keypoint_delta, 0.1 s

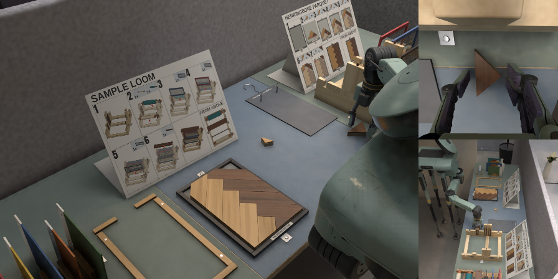R 503 826 1131, 0 100 0, 68 0 -73, 61. Base. Camera 1677, 0 62 79, 100 0 0

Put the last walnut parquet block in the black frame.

R500499500523500476477500524
